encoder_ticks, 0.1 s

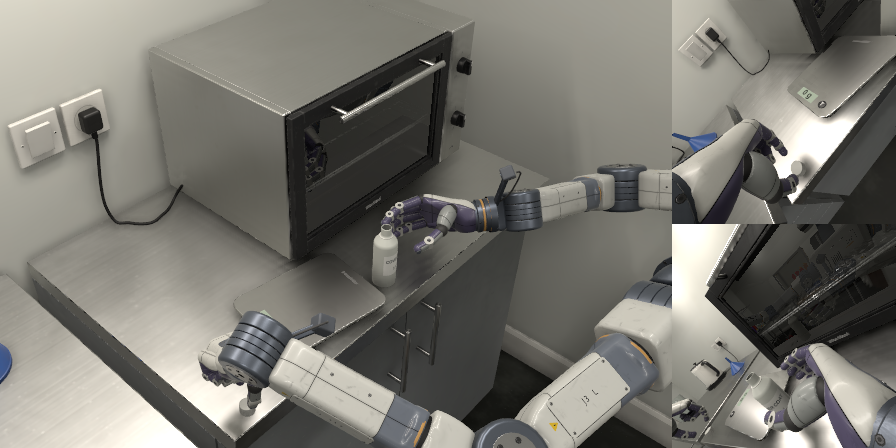R joints 65 1 -75 96 6 -42 137, 507 295 84, -1 98 -19, 100 2 6, 64, tips 15 7 125, 21 86 126, 4 85 125, -12 85 122, -28 86 109. L joints -23 84 47 67 98 -81 -38, 429 692 49, 0 0 -100, -98 19 0, 18, tips 15 -23 124, 16 -69 124, 7 -43 73, -10 -40 66, -21 -39 59. Torso joints 534. Camera -187 1042 909, 60 -51 -62, -65 -76 0
2784,2056,1192,3140,2113,1576,3610,64,15,7,125,21,86,126,4,85,125,-12,85,122,-28,86,109,1790,3003,2586,2814,3161,1125,1619,18,15,-23,124,16,-69,124,7,-43,73,-10,-40,66,-21,-39,59,534

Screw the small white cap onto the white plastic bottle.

2805,2013,1160,3086,2082,1585,3657,60,15,10,125,21,84,126,4,84,125,-12,84,122,-28,85,109,1782,2986,2569,2823,3162,1153,1611,21,14,-20,125,15,-73,125,6,-43,74,-10,-40,67,-21,-39,60,534
